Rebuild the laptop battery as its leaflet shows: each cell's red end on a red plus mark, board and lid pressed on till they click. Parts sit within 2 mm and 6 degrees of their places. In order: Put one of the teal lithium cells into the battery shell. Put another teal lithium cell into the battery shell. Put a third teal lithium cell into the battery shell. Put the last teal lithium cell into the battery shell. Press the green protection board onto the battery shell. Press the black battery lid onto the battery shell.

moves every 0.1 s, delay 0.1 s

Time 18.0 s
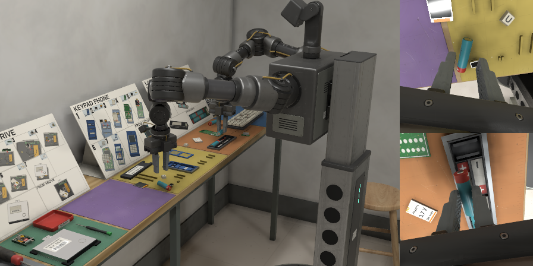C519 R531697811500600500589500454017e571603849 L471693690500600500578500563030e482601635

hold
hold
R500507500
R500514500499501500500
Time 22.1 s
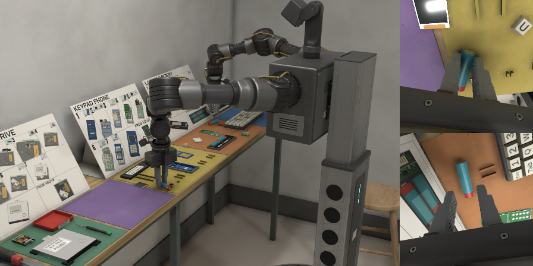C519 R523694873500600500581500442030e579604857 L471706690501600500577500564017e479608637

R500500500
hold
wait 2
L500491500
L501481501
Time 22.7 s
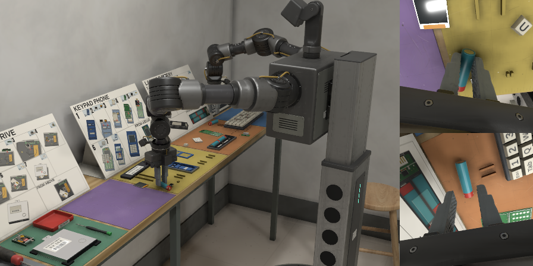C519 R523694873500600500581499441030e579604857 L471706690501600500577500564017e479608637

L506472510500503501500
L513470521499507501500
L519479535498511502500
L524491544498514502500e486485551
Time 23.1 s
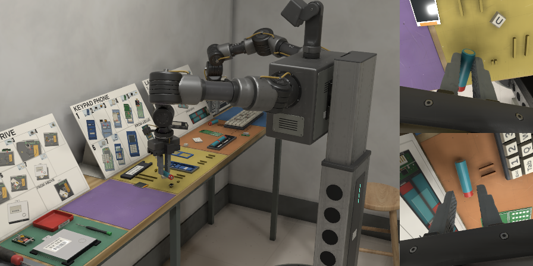C519 R523693873500600500581500441030e579604857 L474695695499600499581501559017e479604639

L527500548498515502500e486489560
L528501549499516503500e489491563
L528501549499516503500e493494566
L528501549499516503500e497496567
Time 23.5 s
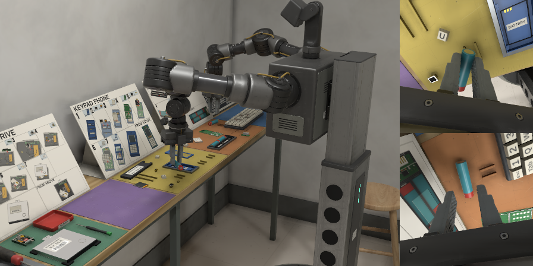C519 R523694873500600500581499441030e579604857 L485695714494600497591506541017e474599661

L527501549499516503500e501498565
L527501549500516503500e506497563
L527501548500515502500e511497561
L528501549500515503500
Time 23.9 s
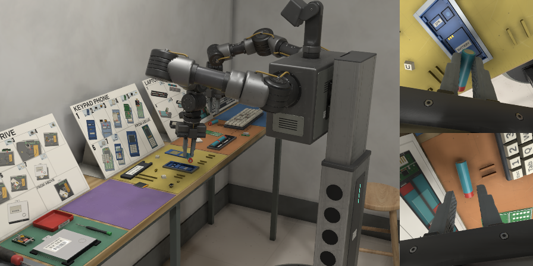C519 R523694873500600500581499441030e579604857 L496696734490599498598511519017e474597689

L528500550500516503500
L527500550500516503500
L527500549500516503500
L527501548501515503500e528499550
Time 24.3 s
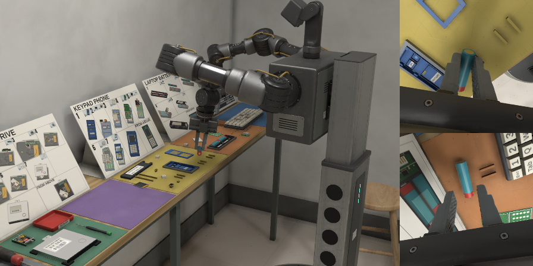C519 R523694873500600500581499441030e579604857 L507696755485599500599514497017e481597713

L527501549501515503500
L527500550501516503500
L528500549501516503500
L527500549502516504500
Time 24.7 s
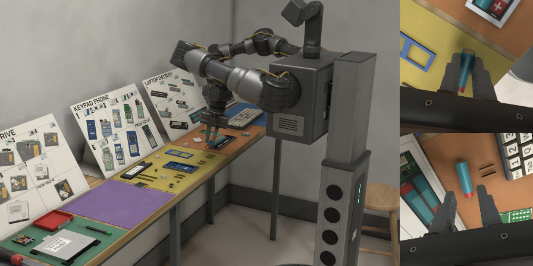C519 R523694873500600500581499441030e579604857 L518696775482598504595518476017e493598733

L526501547502515503500
L523500542502513503500e531501528
L518500532502510502500e524499520
L512500522501507501500
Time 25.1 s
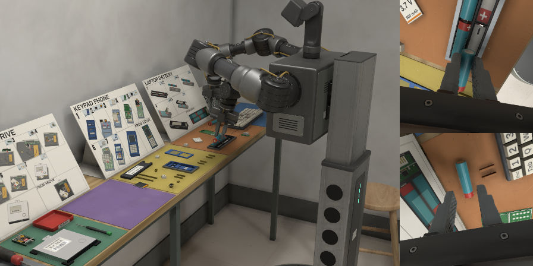C519 R523694874500600500581499441030e579604857 L528697793479597509588523458017e506599746

L505500510
L501500503501501500500
hold
hold
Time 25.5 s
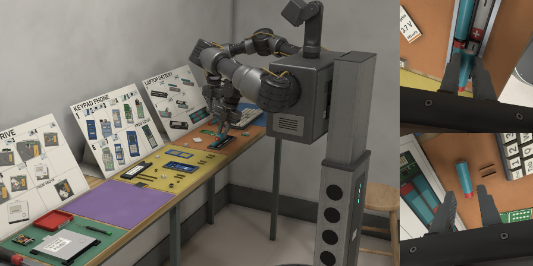C519 R523694873500600500581499441030e579604857 L530697797479597511586524455017e510599750

hold
L501506500
L500512500
L500516500
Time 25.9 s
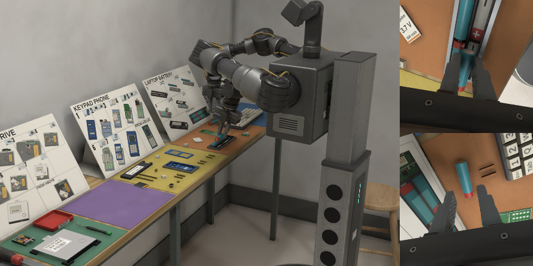C519 R523694873500600500581500441030e579604857 L530698797479597512586524455017e510600750

L500514500
L500512499
L500508499
L500505500
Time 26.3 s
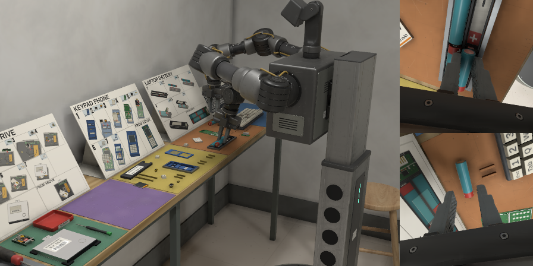C519 R523694873500600500581499441030e579604857 L530704797479597512586524455017e510604751

hold
hold
hold
L500499499501500500510
L500499499501500500508
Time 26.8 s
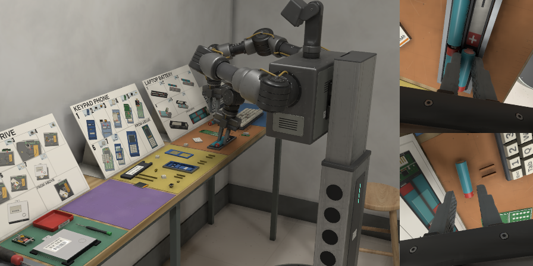C519 R523694873500600500581499441030e579604857 L530705797479597512586524455017e510605751

hold
L500500500
hold
hold
hold
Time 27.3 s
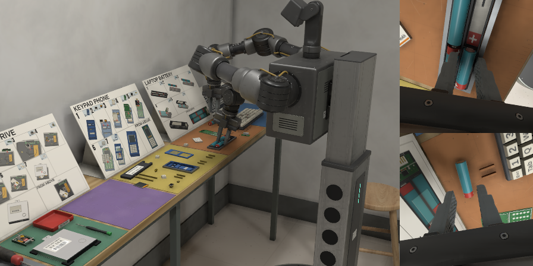C519 R523694873500600500581499441030e579604857 L530704797479597512586524455025e510605751

hold
R498509499 L502491498
R497518498 L502482495499500500527
R497525497 L493475487499500499500
R497524498 L482476478499500498500
R498521498 L469484471499500497500e469483468
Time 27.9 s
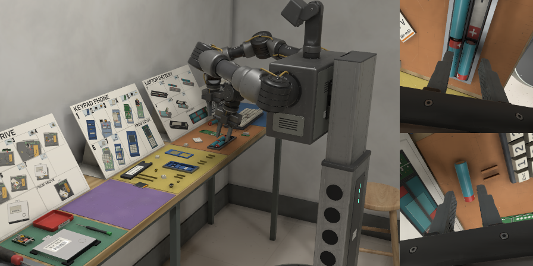C519 R522699873500600500581499441030e578608857 L530699795479597512586524455043e508601749

R499517499501500500482 L460494466498499497500e465490463
R500510500 L456499464498499497500e464495459
L456500464498499497500
L457500465498499497500
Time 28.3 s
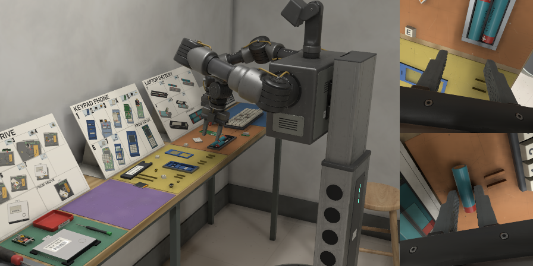C519 R522707873501600500581500441017e576613856 L515694782483598510587520455052e494596734

L458500466498499497500
R500500499499500500493 L457500465498499497500
R500500500499500500504 L457500464498499497500e479498455
R500500500 L456500464498499497500e483496456
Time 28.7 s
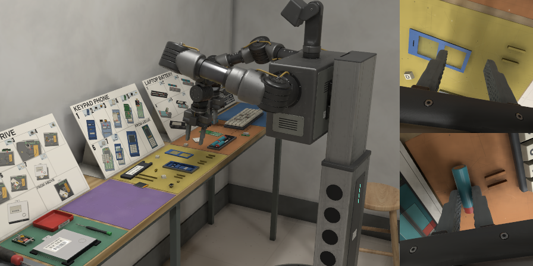C519 R522707873500600500581500441017e576613856 L498694768487599507588515456052e482596716

L456500465498499497500
L457500466498499497500
L457500466498499497500
L457500465498499497500
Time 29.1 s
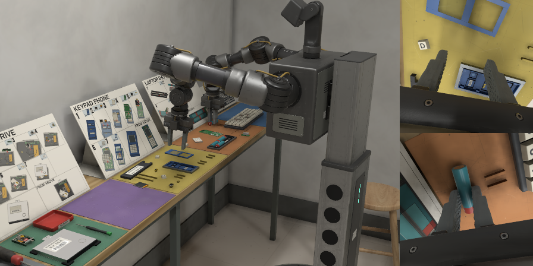C519 R522707873501600500581499441017e576613856 L480694753492600505589509456052e476596698

L457500465498499497500
L457500465499499497500e496501470
L457500465499499497500
L460499468498499498500e497507478
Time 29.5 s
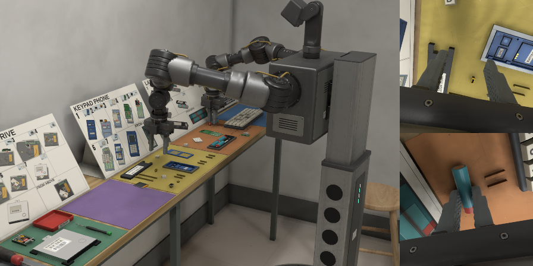C519 R522707873501600500581499441017e576613856 L463695739496600502590504457052e473597684

L464499471498499498500
L472500478
L481500484499500499500
L491500492
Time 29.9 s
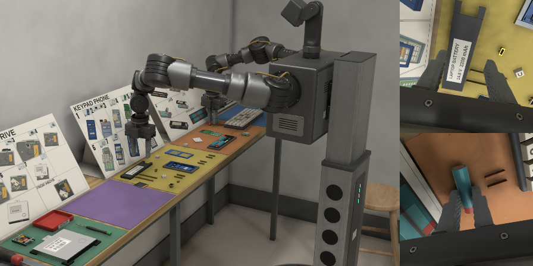C519 R522707873501600500581499441017e576613856 L448694727500600501591501458052e473599676

hold
hold
hold
R500490500
R501480498501500501500
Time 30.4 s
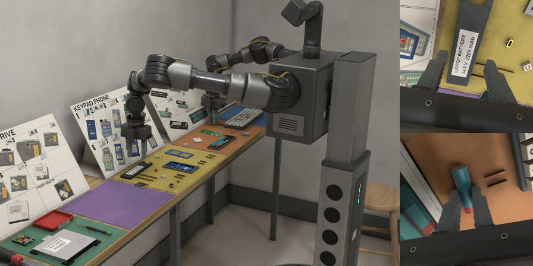C519 R522707873501600500581499441017e576613856 L446695725500600500591500458052e473600676

R502470488501499502500
R506469474501498502500e517472509
R508479460502497503500e519477510
R510493450503497504500e516488509
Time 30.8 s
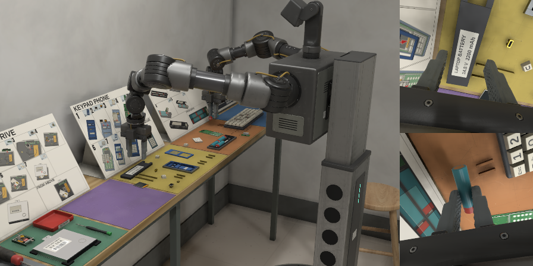C519 R523697868498600501582502442017e581605859 L446695725500600500591500458052e473600676

R511501444503497505500e510496506
R511502444503497505500
R511502444502496505500
R511502444502496504500
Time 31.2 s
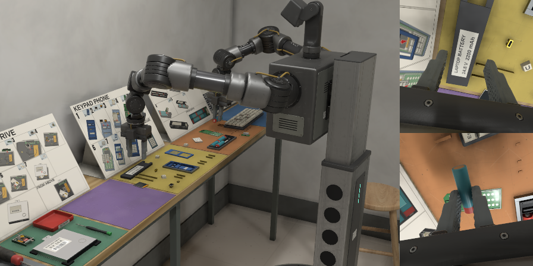C519 R527695847491599506584511446017e585601861 L446695725500600500591500458052e473600676

R511502444503496504500
R511502444503497505500
R510501447502497505500e476498480
R509501452502497504500e474497477
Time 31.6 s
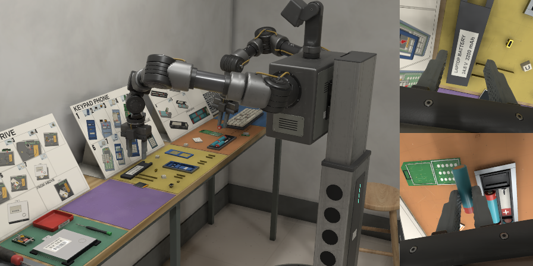C519 R532696824484598509585519451017e580602857 L446695725500600500591500458052e473600676

R507501463502497503500e478497480
R505501475501498502500
R503500488
R501500496
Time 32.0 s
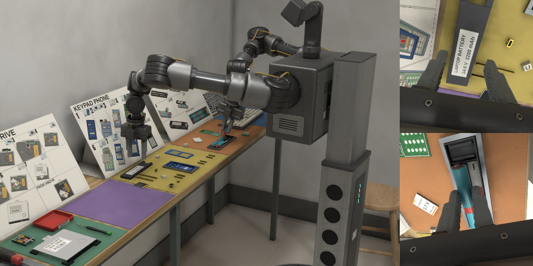C519 R535697808479597511586524455017e571601849 L446695725500600500591500458052e473600676

hold
R500500500
hold
R500503500
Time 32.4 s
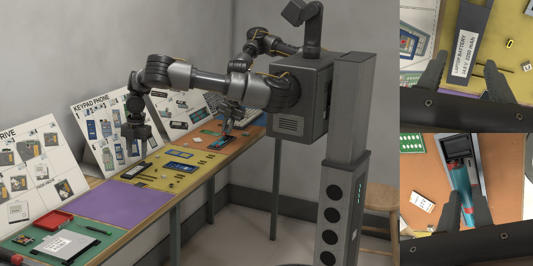C519 R535697807479597511586524455017e571601849 L446695725500600500591500458052e473600676

R500509500
R500514500
R500516500501500500500
R501514500
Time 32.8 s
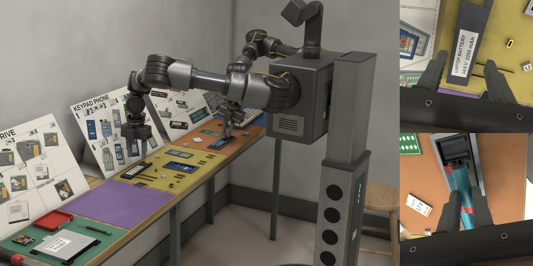C519 R535701807479597511586524455017e570604849 L446695725500600500591500458052e473600676

R501510500
R500506500
R500503500
hold
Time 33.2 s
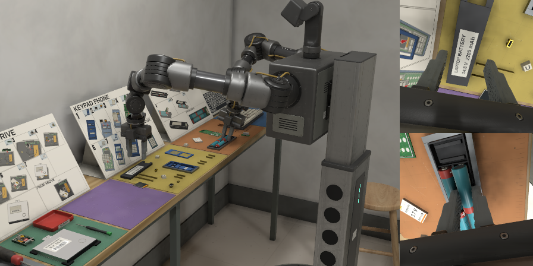C519 R535704807479597512586524455017e569608848 L446695725500600500591500458052e473600676

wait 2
R500500500500500500510
R500499500500500500508
hold
R500500500
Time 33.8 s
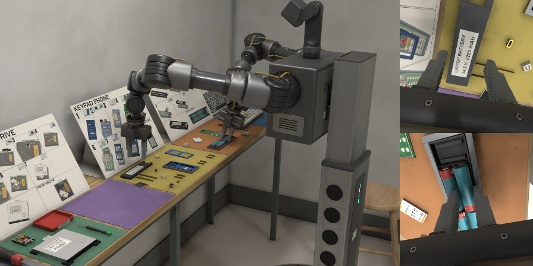C519 R535704807479597512586524455027e569608848 L446695725500600500591500458052e473600676

hold
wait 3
R502492500
R505484500500500499513
R511476504499499498500 L501499500
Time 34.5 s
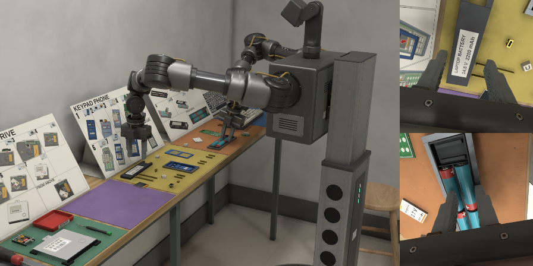C519 R535704807479597512586524455025e569607848 L446695725500600500591500458052e473600676

R518475511498497496500
R525481524497495495500e533482525
R530492533496493493500
R533499539496493491500 L500500501
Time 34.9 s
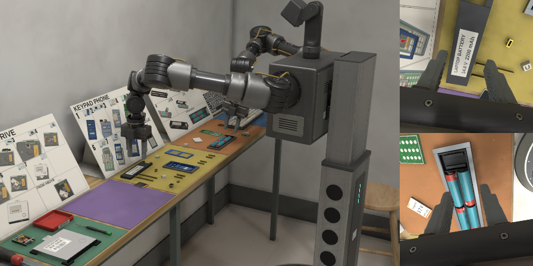C519 R541695811483598509588520458038e577599854 L446694725500600500591500458052e473600676

R532500539496493490500
R529499535496493491500
R525499530497494493500
R519499522498495495500
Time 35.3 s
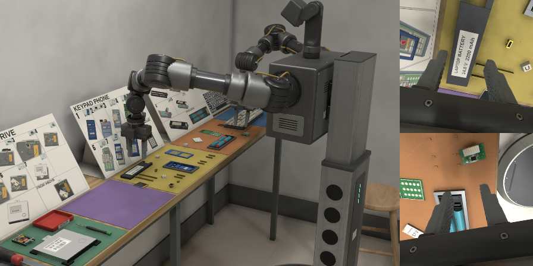C519 R554694827494600502594506466038e595600866 L446694725500600500591500458052e473600676

R513500515499497496500
R506500508
hold
hold
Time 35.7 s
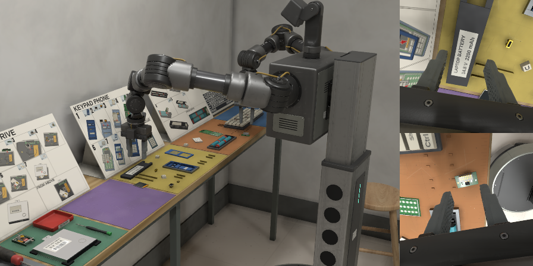C519 R560694834500600500596500471038e602600870 L446694725500600500591500458052e473600676

hold
R500509501e498503500
R501518502e496510500
R501524502e496515501
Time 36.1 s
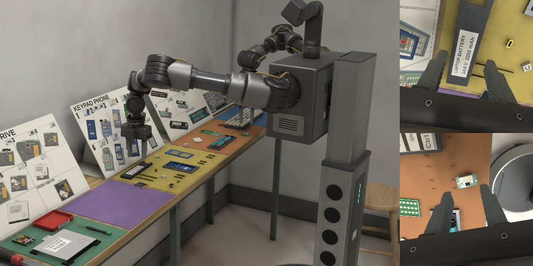C519 R560695834500600500596500471038e602600870 L446694725500600500591500458052e473600676

R500525502
R500522501
R500517500
R500509500
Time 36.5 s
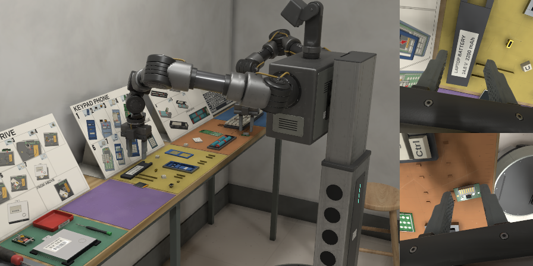C519 R560705835500600500596500471038e600607870 L446694725500600500591500458052e473600676

hold
hold
R500500500500499500475
R500500500
R500500500500500500500
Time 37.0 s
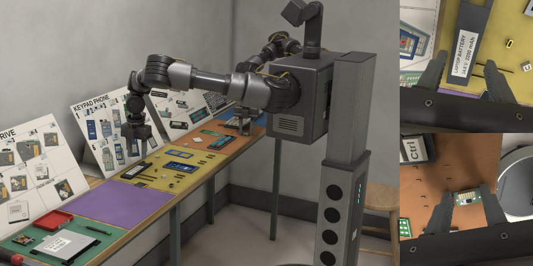C519 R560707835500600500596500471038e600609870 L446694725500600500591500458052e473600676

hold
hold
R500500500
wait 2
R500490500
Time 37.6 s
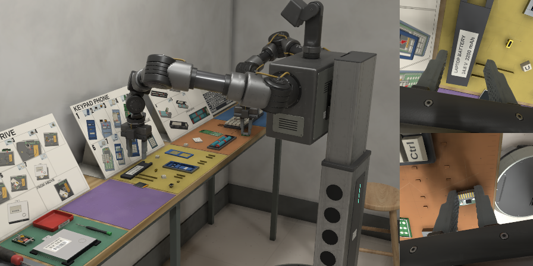C519 R560707835500600500596500471023e600609870 L446694725500600500591500458052e473600676

R498480499
R491471493500502500500
R483470485500504500500
R471480476500507499500e468483481
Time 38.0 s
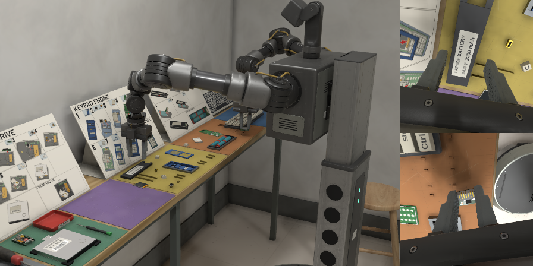C519 R558699833500600500595500469023e600604870 L446694725500600500591500458052e473600676

R461495469500509499500
R459504467500509500500
R462505469500508501500
R472503477500506501500
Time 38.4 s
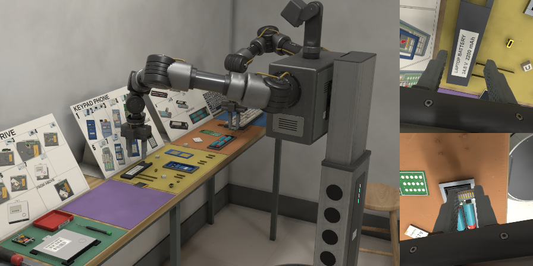C519 R543696821501600500591500459023e584601860 L445695725500600500591500458052e473600676

R482502485500504500500
R491500493
R497500498500501501500
hold
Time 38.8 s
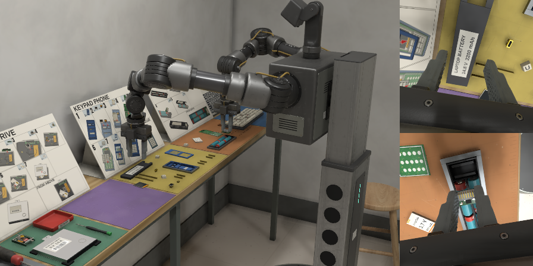C519 R536697815501600500589500454023e576603854 L446694725500600500591500458052e473600676

hold
R500500500
R502501503
R505503509
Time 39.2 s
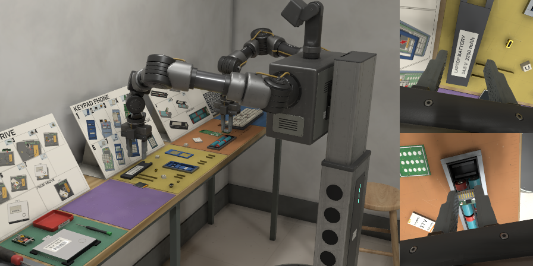C519 R536697816500600500589500454023e576603854 L446694725500600500591500458052e473600676

R509506515499500500500
R510510517
R508514514e508505507
R503515506e501507502
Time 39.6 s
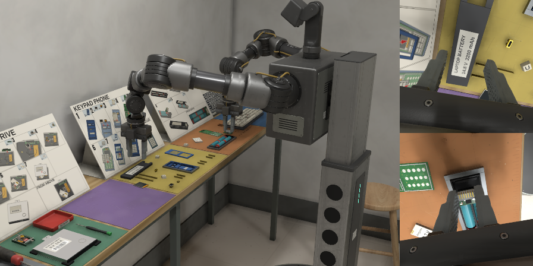C519 R539700821500600499589500454023e580605858 L446694725500600500591500458052e473600676

R500512501
R500509499
R501508500
R501509500
